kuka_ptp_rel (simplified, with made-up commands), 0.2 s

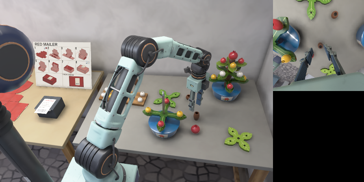R joints 25 41 -14 83 11 57 -97, 501 -320 110, 0 0 -100, 82 -58 0, 48. Torso joints 287. Base. Camera -312 -261 890, 73 22 -64, 20 -97 -10

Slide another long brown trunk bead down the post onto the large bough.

PTP_REL {A1 1.21, A2 2.32, A3 0.43, A4 -0.88, A5 0.38, A6 -1.44, A7 -0.96}
